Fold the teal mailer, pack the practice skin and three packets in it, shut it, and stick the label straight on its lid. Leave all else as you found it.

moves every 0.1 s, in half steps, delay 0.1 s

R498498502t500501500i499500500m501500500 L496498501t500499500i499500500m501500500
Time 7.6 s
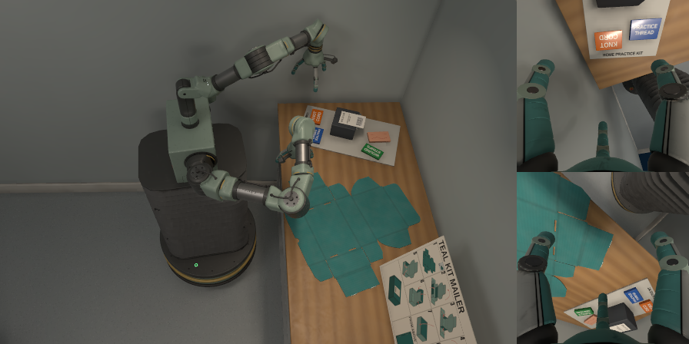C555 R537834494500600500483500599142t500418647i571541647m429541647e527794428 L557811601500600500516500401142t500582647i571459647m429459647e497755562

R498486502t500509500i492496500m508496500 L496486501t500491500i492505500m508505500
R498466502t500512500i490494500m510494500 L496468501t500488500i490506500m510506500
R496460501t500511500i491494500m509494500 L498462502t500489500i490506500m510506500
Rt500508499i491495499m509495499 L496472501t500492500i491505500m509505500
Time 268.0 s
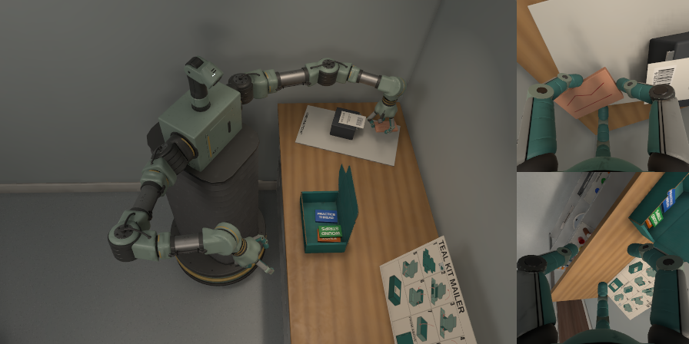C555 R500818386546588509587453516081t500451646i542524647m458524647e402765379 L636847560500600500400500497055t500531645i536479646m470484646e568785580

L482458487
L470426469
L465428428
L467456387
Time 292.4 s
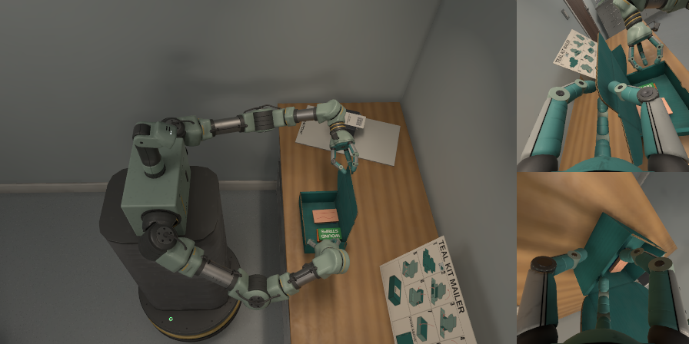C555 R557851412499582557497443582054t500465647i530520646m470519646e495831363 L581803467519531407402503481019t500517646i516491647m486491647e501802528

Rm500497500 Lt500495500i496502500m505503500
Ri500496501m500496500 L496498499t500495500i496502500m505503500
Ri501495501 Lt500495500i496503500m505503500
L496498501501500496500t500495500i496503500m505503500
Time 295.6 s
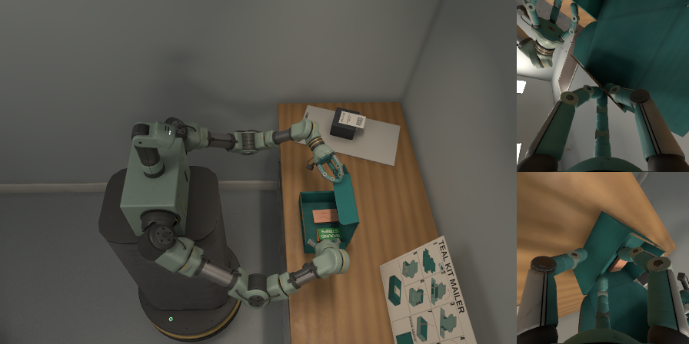C555 R557850412499582557497443582053t500465647i530518647m470517647e495830364 L574818467546521414540582541000t500511647i504494645m495495647e485839527

L504524501508500499500
L506526501511500496500
Ri503492500 L508528501511498496500
L508530499511498496500
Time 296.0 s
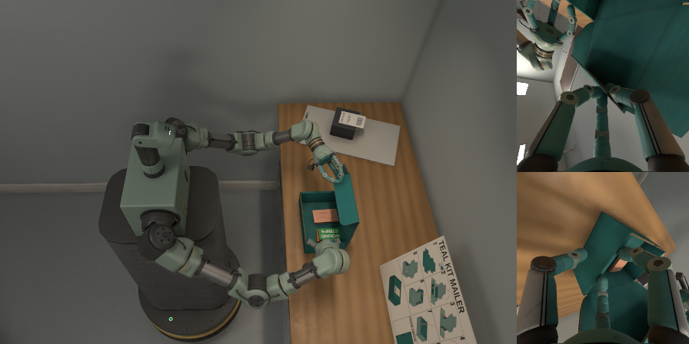C555 R557851412499582557497443582053t500465647i530518647m470517646e495830364 L574819467546521414543579543000t500511647i504495645m495495647e485839527

L508530499511498498500
L506528501
L504526501510500504500
hold
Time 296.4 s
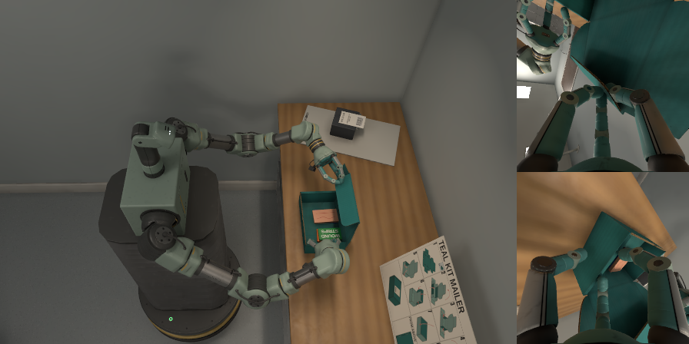C555 R557851412499582557497443582053t500465647i530518647m470517646e495830364 L575820467548520414547576544001t500511647i504495645m495494647e485840526

Rm499499500
hold
hold
Rm499499501
Ri504491500
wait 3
L500520500
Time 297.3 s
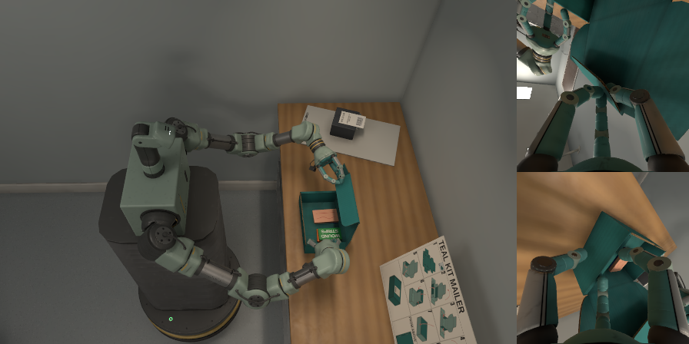C555 R557851412499582557497443582053t500465647i530518646m470517647e495830364 L575821467547521414547576544001t500511647i504495645m495494647e485840525

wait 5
Rm498500501
hold
hold
hold
hold
Ri503490500
hold
hold
hold
L498518500505498509500
Rm498501501 L488504500498500524500
L478488499489500541500
L476478500483500554500
L478474501480500560500
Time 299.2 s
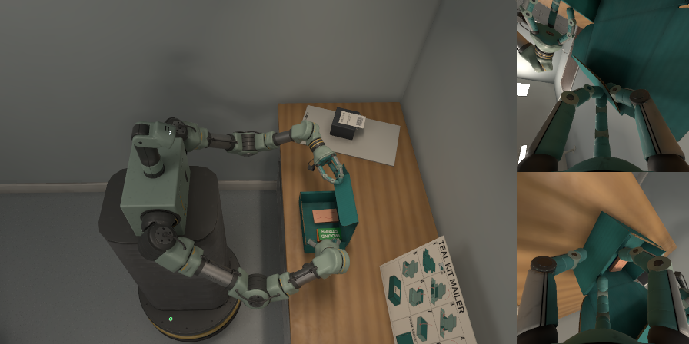C555 R557851412499582557497443582053t500465647i530518647m470517647e495830364 L574820467545521413541581541000t500511647i504495645m495494647e485839527

L482474499478498561500t500469477i469520468
L488476500478498559500
L492484501485498544500i469520469
hold
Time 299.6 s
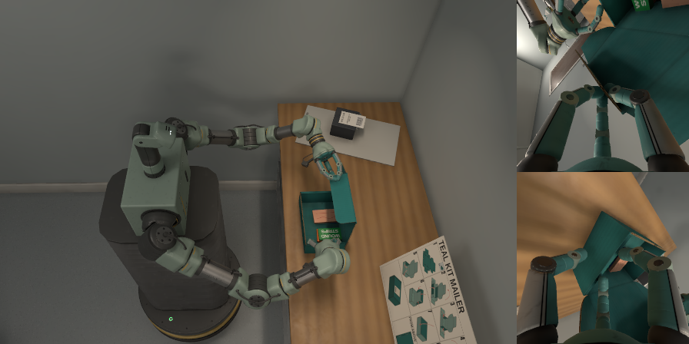C555 R557851412498582557497443582053t500465647i530517647m470518647e495830364 L570815467537523410512595529000t500510647i504496644m495496647e487834531

Rm499499500
Rm501499499
hold
hold
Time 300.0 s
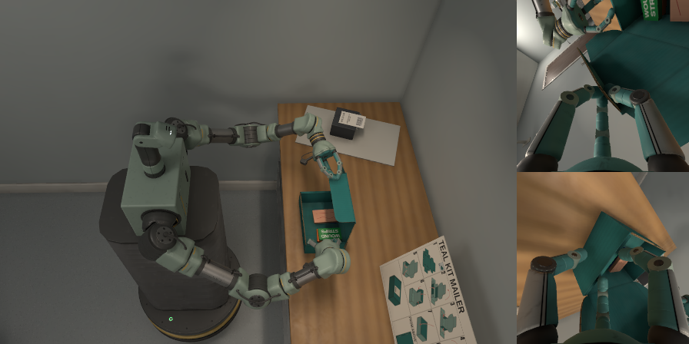C555 R557851412498582557498443582054t500465647i530517646m469518647e496830364 L570814467535523409503597525000t500510647i504496644m495496647e488832532

L500500500501498508500t500484491i482511487m521513485
Rm502499500 L500496500498498516500t500500501i499500500m501500500
L500494500495498519500t500502500i501499500m499499500
Ri502490501m502499499 L498492500495498521500t500503500i502499500m498499500
L498490500495498521500t500503499i502499499m497499499
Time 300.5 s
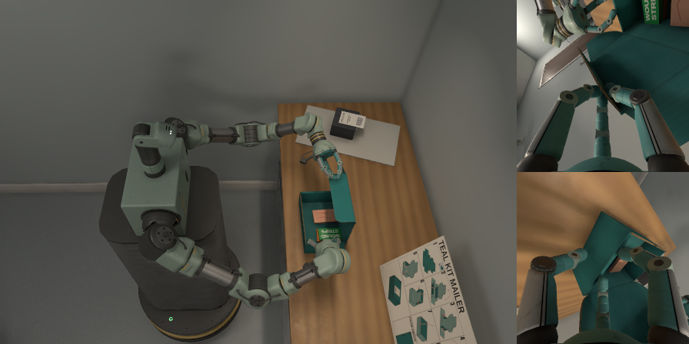C555 R557851412498582557497443582054t500465647i530517646m470518647e496830364 L570814467534524409497597524003t500512648i506495646m494495648e488831533

L498488502495498521500t500507499i507497500m492496499
L494484515493498521500t500514499i515493501m484492499
Rm499500500 L487480528493498521500t500515500i518491502m481490500
L484478540495498519500i514493501m487493500
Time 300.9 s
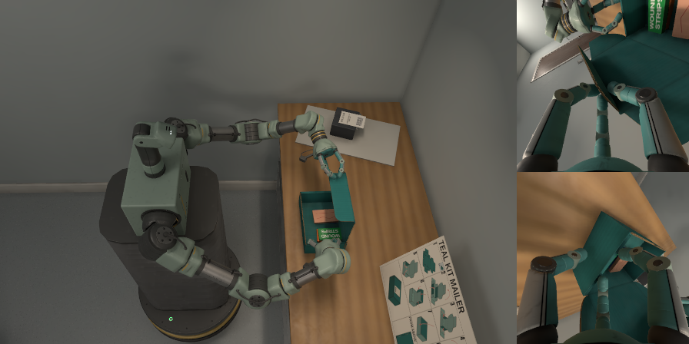C555 R557851412498582557498443582053t500465647i530517647m471517646e496830364 L570812467532525409484597521017t500519647i512492645m487491646e489829534

Ri502490500 L481478546496498515500
L480478548496498512500
L483480544496498510500e490490523
L487486530
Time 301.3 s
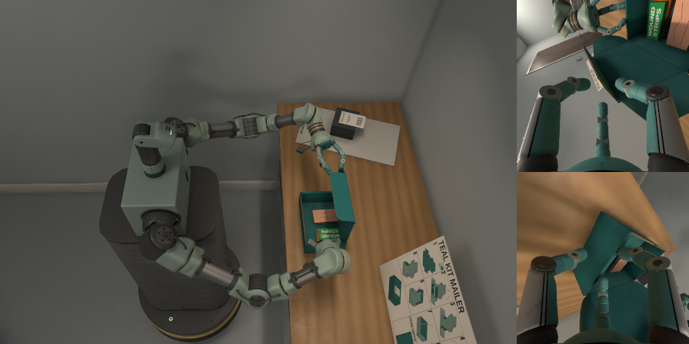C555 R557851412498582557498443582053t500465647i530517647m470517646e496830364 L567809475531525408475595517044t500530647i525485646m474485647e487826540

hold
hold
hold
hold
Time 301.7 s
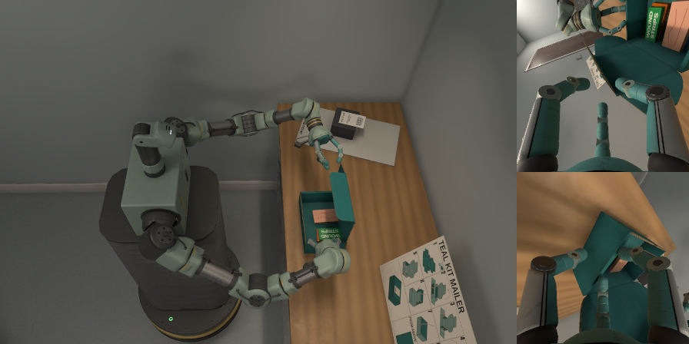C555 R557851412498582557498443582053t500465647i530517647m470517646e495830364 L565807479531525408472595516044t500530647i526485646m474484647e486826542

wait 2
Ri502491500 L500498498
Ri502491499
L500498498
Rm500500501
Ri501491500
hold
Rm499500501
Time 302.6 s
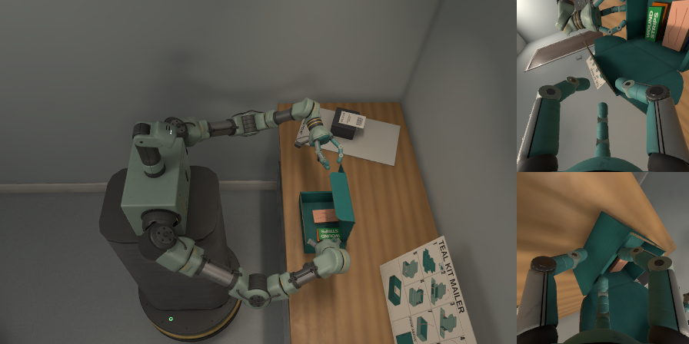C555 R557851412498582557497443582053t500465647i531517646m471518646e495830364 L566807479531525408472595516044t500530647i526485646m474484647e486826542

R493488493t500505500i496495500m503498500 L499490508499498508500
R491446482i496497500 L498478526494496523500
R486408459t500503499i497498499m504497499 L497468542492494539500
R481388428t500510497i487494496m514492496 L496464550491492547500
R483402418501512506500t500501500i499501500m501499500e499434431 L497472542493486547500
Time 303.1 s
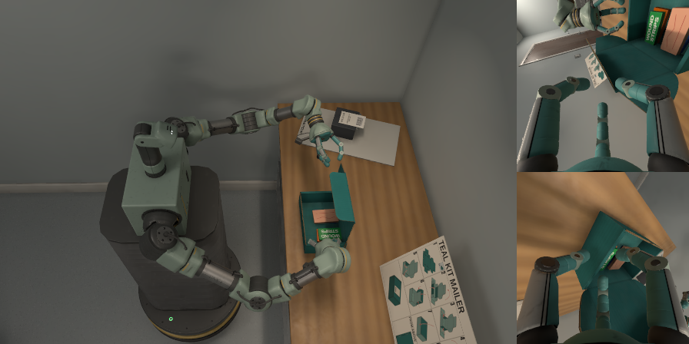C555 R557844410498583556497444583045t500470647i527514646m473516646e496826359 L566805482530526408462591513044t500530647i526485646m474484647e486822545

R494428434507532517500t500499501e500450451 L504488529499480546500
R508450463511552530500e500466474 L510504516503476545500
R521464483514566537500e502476486 L514514512507474546500
R525472494516572541500e503482492 L517518509507474544500
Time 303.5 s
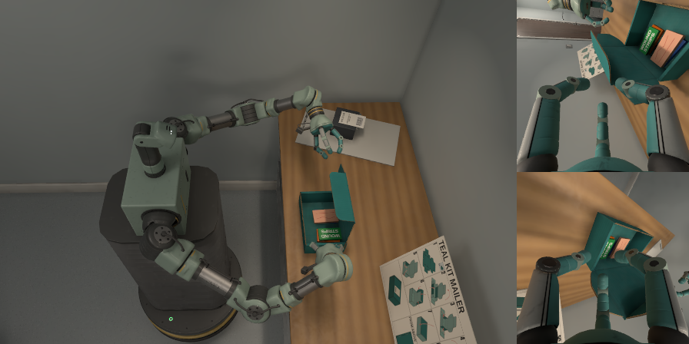C555 R556831399501581558514442581042t500471646i525515646m475514646e495817349 L567803488531532411437578506044t500530647i526485646m474484647e486815549

R525472498515574543500e501484492 L515518510509474544500
R522472499515576543500e501486492 L513516508509474544500
R522474499515576543500 L513514508509474544500
R524474500515576543500 L515514506509472544500
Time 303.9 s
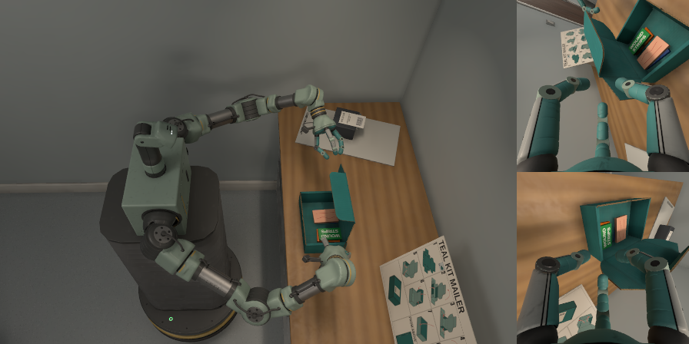C555 R560826398507577563559445560043t500470647i526515646m474515646e495814346 L570807490534545417419558498044t500530647i526485646m474484647e487810551

R524472500517576543500 L517516509509472544500
R524472500518576541500 L517516509509472544500
R524472502516578541500 L515516508507474544500
R524474502515578543500e504484499 L515514508507474544500
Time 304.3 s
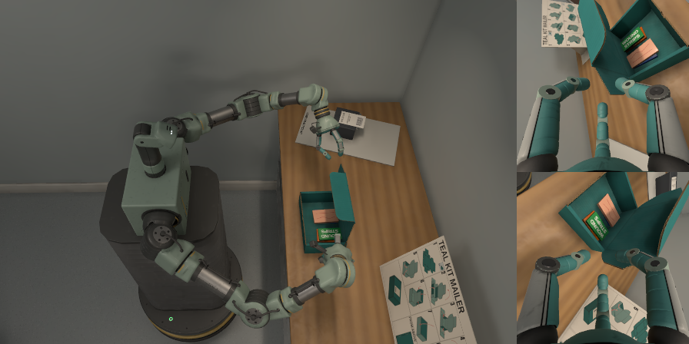C555 R565822398517574565589461522043t500470647i526515646m474515646e495811344 L573810491533558425408536487044t500530647i526485646m474484646e489803550

R524472502515576543500e508480503 L515516508509474544500
R524472502515576543500 L515516508509474544500
R524472502515576543500 L515516506509474544500
R520476501513564534500 L513512506507478535500
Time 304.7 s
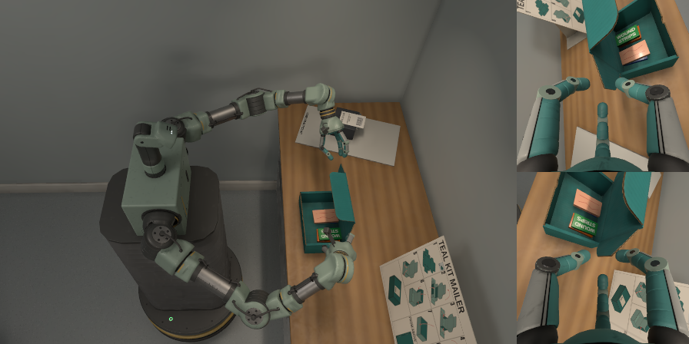C555 R570818399526574562596485477043t500470647i526515646m474515646e495808343 L576814493527569433404512474044t500530647i526485646m474484646e494796545

R510484502509540522500 L505506505505486521500
L500500502
hold
hold
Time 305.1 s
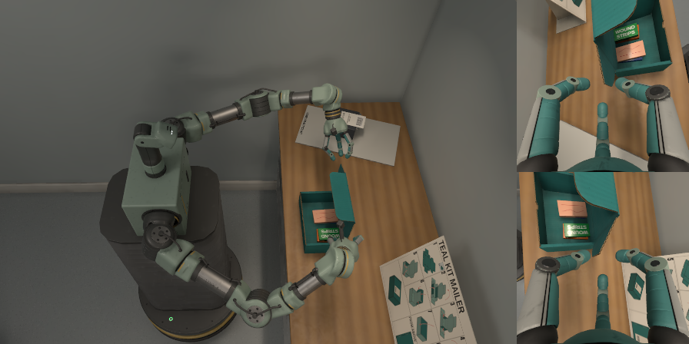C555 R573816399532575558587501451043t500470647i526515646m474515646e496804342 L578816494522574437406498465044t500530647i526485646m474484647e497791540

hold
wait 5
R503508509t500505500i497498500m504498500 L497508491500498500500t500494500i497503500m504503500
R507518517500502500500 L501520482
R510528524t500505500i496498500m504498500 L504528474500498502500t500494500i497502500
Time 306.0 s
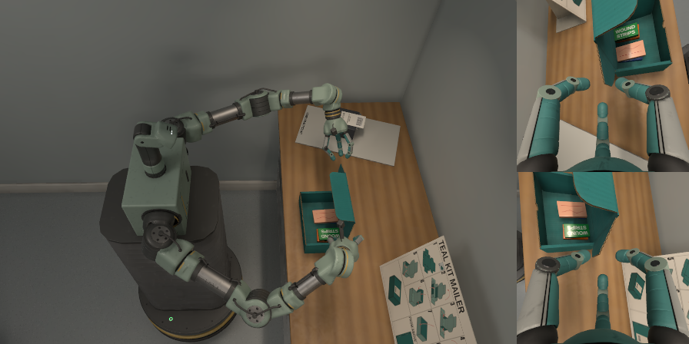C555 R573816399532575558587501450042t500471647i526515646m475515646e496804343 L578816494522575437407498464043t500529647i526485646m474485646e497791540

R510532526500502500500t500505500i496498500m504498500 L507532471t500494500i496502500m504502500
R510532524500504500500t500505500m504498500 L507532471t500494500i496502500m504502500
R510530526t500505500i497498500m504498500 L505530470500498500500t500494500m504502500
R510528526t500505500i497498500m504498500 L505530470t500494500i496502500m504503500
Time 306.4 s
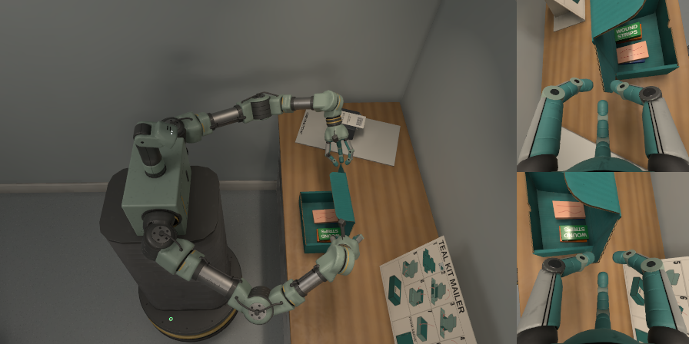C555 R576821403532575557586502449030t500478647i521512646m480512646e497807346 L579822489522575437407497464030t500521647i521488646m479488647e498794537

R510528526500502500500t500505500i497498500m504497500 L504528472t500494500i496502500m504503500
R505520519t500505500i496498500m504497500 L501520480t500494500m504503500
Rt500505500i496498500m504497500 L500508490500498500500t500494500i496502500m504502500
Rt500505500i496498500m504498500 Lt500500499i496502500m505502500
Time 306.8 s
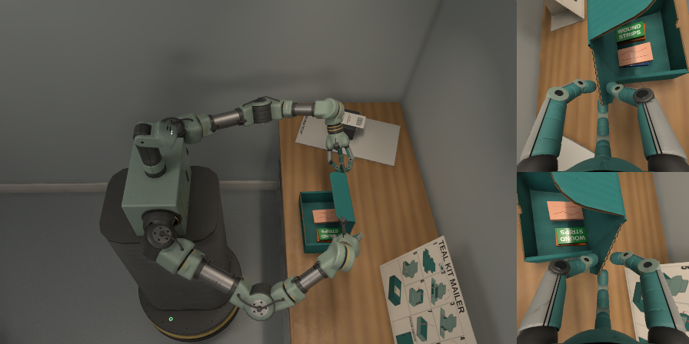C555 R578826407533575557585502448020t500484647i518510646m484509646e498810349 L581827485523575438407497463019t500514647i517490646m484491647e499797535

Rt500505500i496498500m504498500 L494498497i496502500m505503500
Rt500505500i496498500m504498500 Li496502500m505504499
R496496499t500505500i496498500m504497500 L494498499i496502500m505504499
Rt500500499i496498501m505497500 Li496502500m505504499
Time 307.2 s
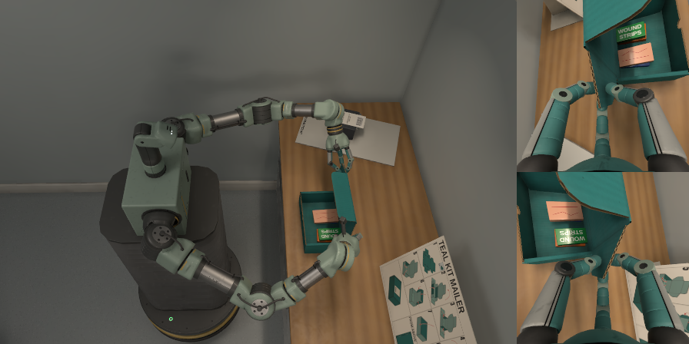C555 R578827408533575557585502448011t500489647i514508646m488507647e498810349 L581827484523575438407497462013t500514646i513492646m488492647e499797535

R494496501t500499499i496497500m505496499 Lt500501500i496503500
Ri496497500m506496499 L494496499i496503500m504504500
R493498503500502500500i495497500m506496499 L492496499500498500500i496503500m504504500
R487498506500512498500i495497500 L480496497502484498500i496503500m504503500
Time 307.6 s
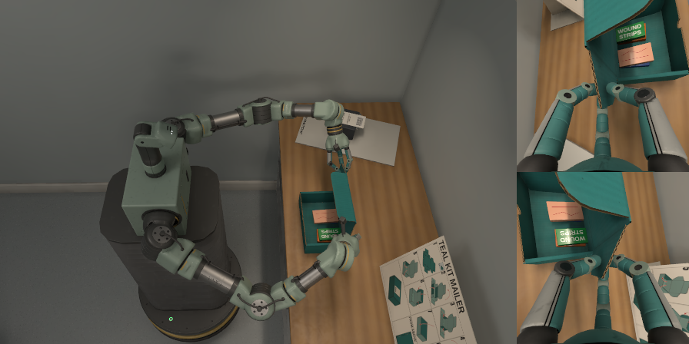C555 R577827408533575557585502448005t500488647i509505647m492506647e498811349 L580827484523575438407497462007t500515646i509495647m492495647e499798535

R478498513500522498500m502498499 L467498493502470498500t500497499i495502498m505504497
R471498518501530496500t500510495i489493492m512492491 L454498487503456496500t500488494i485508489m516510488
R470496526498536498500t500518490i479488483m522486482e489522494 L449496478501446496500t500480489i476513480m525515479
R473496530500542498500t500524485i473484475m529483474 L449496466500440498500t500479487i474514477m527517475
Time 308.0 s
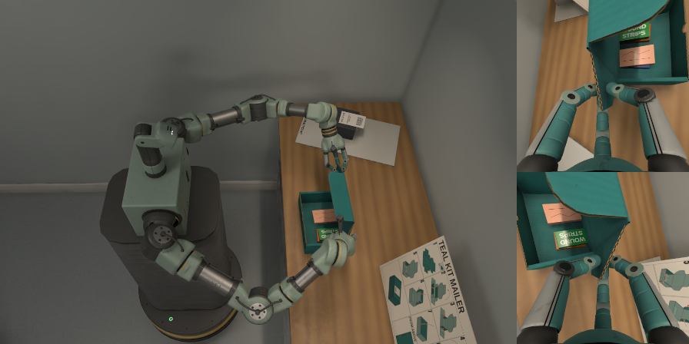C555 R575827409539575553580501439001t500488647i507504648m494504647e496813346 L577827484532576443414498450002t500513646i506498646m494496647e494800543

R476496537500544500500t500522486m528484476 L457494455498436500500t500480488
R481496542502544500500i474484477m528484476 L464494444498436500500t500481489
R486496550502538500500 L477494429498440500500t500482490
R490498551502530498500 L487496431498450498500t500482489i475514479m527516477
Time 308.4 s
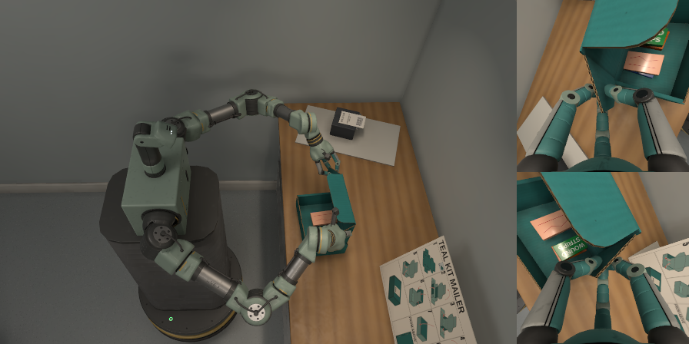C555 R572827413552575541562500421000t500490646i504506646m494503647e495814346 L570827479551576459437500422000t500510644i505498645m495497646e490799550

R494498540502518500500t500522486 L494496448498468498500
R494498525502508500500i477481478 L496496471498484500500
L498498486
hold
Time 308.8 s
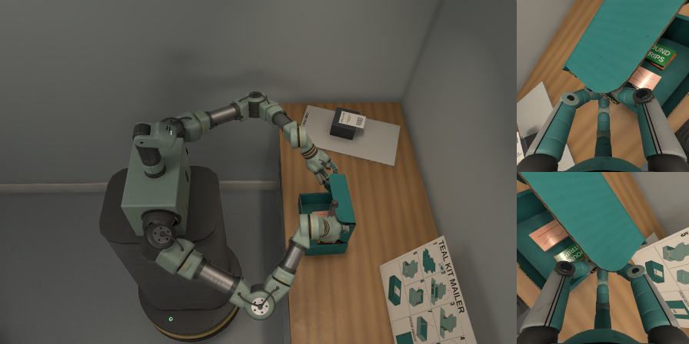C555 R571827418558575532549499413001t500489647i502508645m493504647e497814350 L569827472560575471457500410001t500512646i502494644m493498646e494797545

Lt500479487
hold
R489504508501494494500 L490502486501500494500
R479512505499492484500 L479508480504498488500
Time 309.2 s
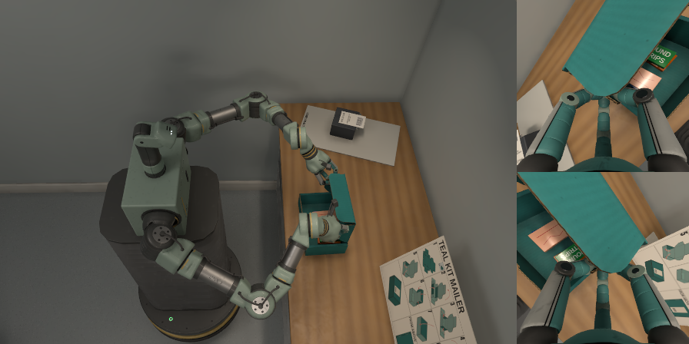C555 R571827418558575531549499413001t500489647i502508645m493504647e498814351 L569827471560575472458500409001t500512646i502494644m493498646e494797544

R469518503498492477500 L467514477505498481500
R465522503496492475500 L463518478507498479500
R467524503496494477500 L463522480508500477500m529515476
R469528503495498479500 L464526484510500477500
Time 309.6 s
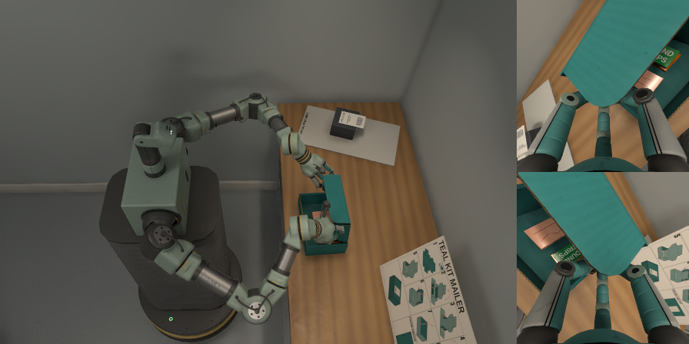C555 R568828418566569531550491414001t500489646i502508645m493503647e494819347 L565828470567570477461507408001t500512646i501494644m493498647e493799545

R471530504495500479500 L466528486508500477500e488558496
R471530504495500479500 L467532491507500479500e485572494
R479524503496498485500i479481480 L475526492506500485500i480518481e487564492
R488514502499498492500
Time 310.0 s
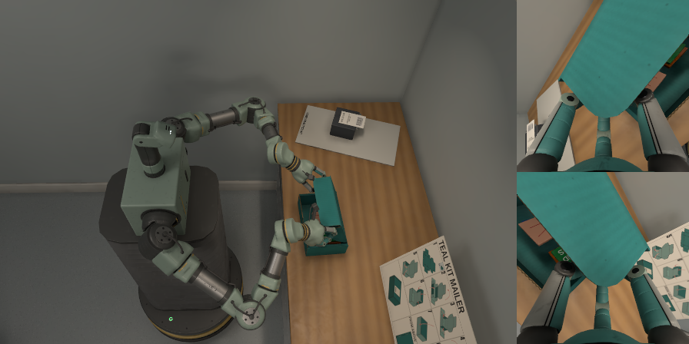C555 R563832417574561528548481414001t500490646i501507644m493503647e489826345 L560832469577561481464518409001t500512646i500494643m493498647e492807545

hold
L497504495500502500500
hold
hold
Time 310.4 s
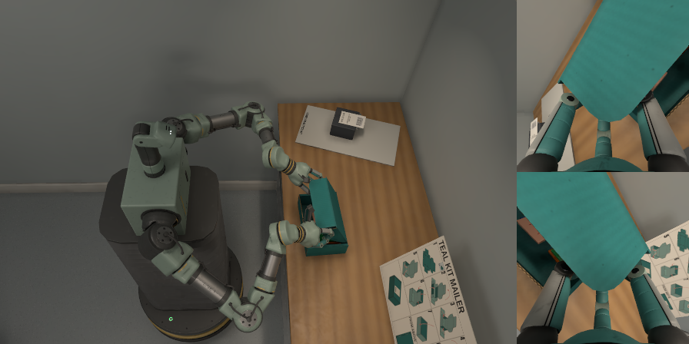C555 R562834417577558528547479414001t500490646i501507644m493502647e487829344 L559833469580558483465521409001t500512645i500494643m493499647e491812544

hold
R492512501499498494500 L489512494503500496500t500480488e496528489
R484520498496498487500 L479520493506498491500e488556484
R479528495495498481500 L473530492506496485500e479580480
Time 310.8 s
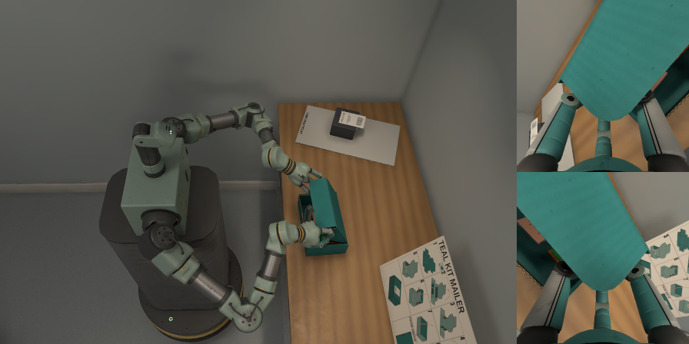C555 R561834417577557528547478414001t500490646i501507644m493502647e487829344 L558834469580557483466522409001t500512645i500494643m493499647e490813544

R479532493496500477500 L472532496507496479500e471590479
R479534493498500475500 L474536498506496475500i480517481e460594484
R481534493500500472500 L478538501506498473500e451594488
R483536493501500468500i479482480 L479540503505500468500e442590493
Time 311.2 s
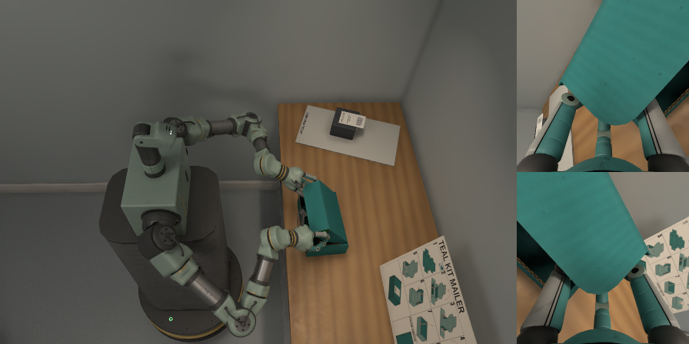C555 R558838416584548526543471415000t500490646i501507644m493502647e480837342 L555838468587548487471528409000t500511645i500494643m492499647e486826541

R485534496501500468500 L481540503505500468500t500481488e440582497
R488526498500498476500t500521487 L486530502504500476500e454558497
hold
hold
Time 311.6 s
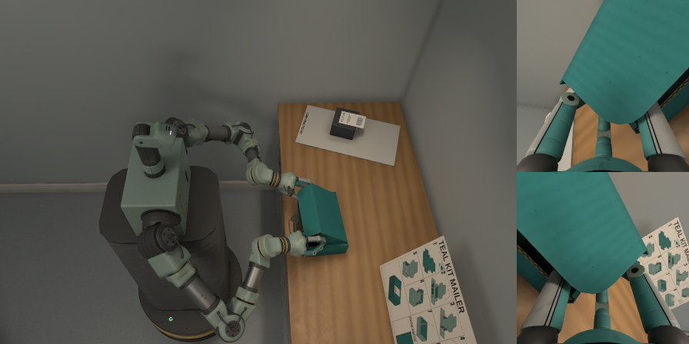C555 R556844415591532526537464414000t500490646i501506644m493502647e471845340 L552843469594532489477535409000t500511645i501495643m493499647e477840541

Ri478483480
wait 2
Rt500511494i488491491m516492489 Lt500490495i489509492m516508490
Rt500499500i499500500m501500500 Lt500501500i499500500m501500500
Rt500498500i501501500m499501500 Lt500502500i501499500m499499500
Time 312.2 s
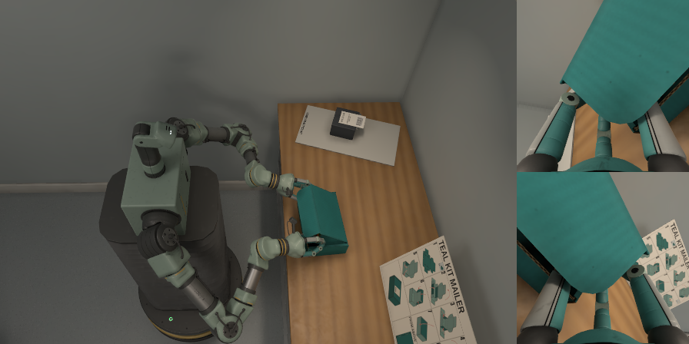C555 R556844415592530527537463415000t500490646i501506644m493502647e470845340 L552843469595530489478536409000t500511645i501495643m492499647e475841541

R500498500t500497500i503501500m498502500 Lt500503500i502499500m498498500
Rt500497499i503501499m498502499 Lt500503500i504499500m498498499
Rt500492500i509502500m492505499 Lt500508500i510497501m492494499
Rt500488500i517505501m489508499 Lt500511501i518494502m489492500
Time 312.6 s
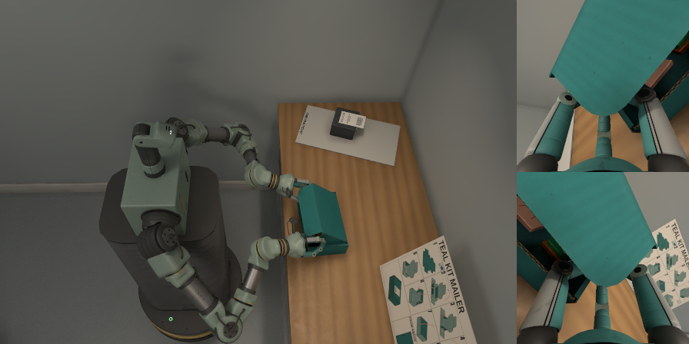C555 R556844415591530527537463415006t500487646i504509644m490504647e470845340 L552844469595531489478536409007t500514646i503492644m489497647e475841541

Rt500491501i519506502 Lt500507501i520494502m490492500
Ri518504501 Lt500504501i518495502m494495500
Ri513501501 Li514499501m498497500
Ri509498501 Li510502501
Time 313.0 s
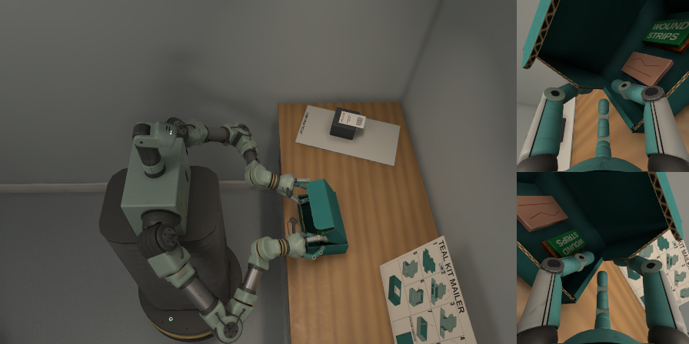C555 R556844415591530527537463415033t500476647i521516646m480511646e470845340 L552844469594531489478536409033t500524647i521484646m479489647e475841541

Ri505496501 Li506503500
Ri502495501 Li502504500
Ri500495501 Li500504500
R486494498i498495500m500501500 L486494500i498505500
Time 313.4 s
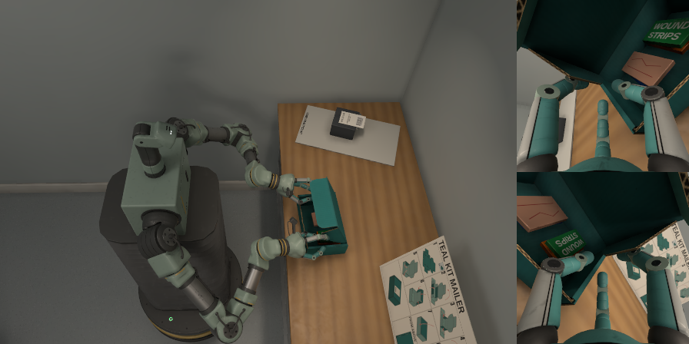C555 R556844415591530527537463415037t500476647i529515647m479511646e470845340 L552844469594531489478536409038t500524647i529485647m479488647e475841541

R469488493i496495500 L467488503i497505500e480522497
R451482488i496495499 L449482504i496505500e467538493
R442478485i496496499 L440478507i496504500e459548488
R449470462i496497499 L444472523i496503500e454542499
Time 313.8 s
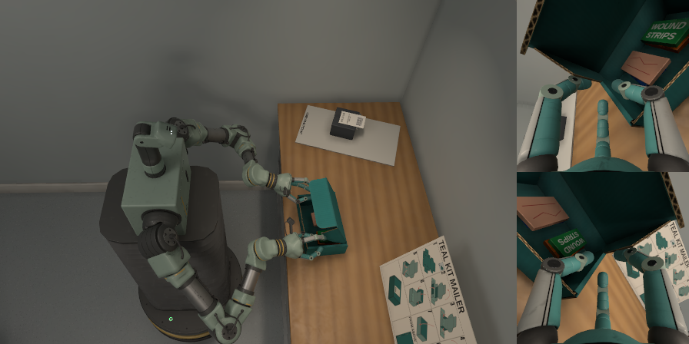C555 R553843414591530527537463415034t500476647i525512647m479512646e468845338 L548843469594531489478536409035t500524647i525488647m479488647e473844540

R474458421i497501500 L457466554i497500500e448528522
R500448411493488503500i498502500 L469458566506506501500i498498500e455506541
R515442442481462507500i499503500 L471456552513516506500e476480551
R524440479470442511500 L472454524520526511500e506454550
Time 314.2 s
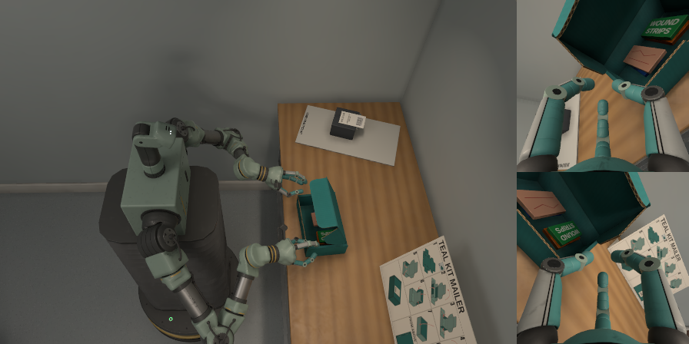C555 R547837404591531528539463416032t500476647i521510647m479512646e463839327 L540838476594531488477536410032t500524647i521490647m479488647e464850543

R524440502464432512500 L470454497524536514500i500499500e532434543
R525440510464432512500 L471456481528540517500e545424537
R522442514466432513500 L472458475530542517500e550420530
R524442514468434513500 L472458475530540517500e553416525
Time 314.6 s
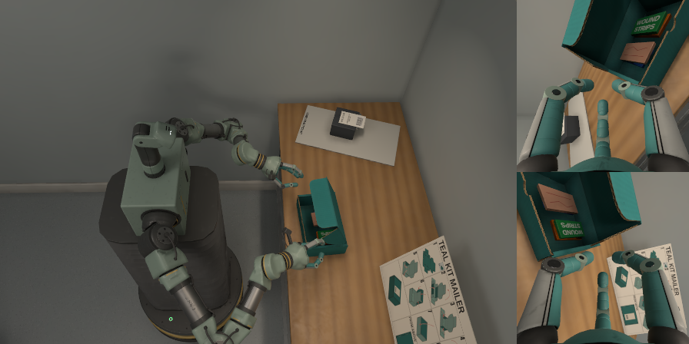C555 R551829403574544550567452443032t500476647i521512647m479512646e468814316 L535831477588540476458545421032t500524647i521488647m479488647e467841550

R524442516468434513500 L470460473530542517500e551412520
R523440518466432513500 L470458473530542517500
R523438522464428512500 L470456471529544519500
R522438526461422514500 L470454469531546519500
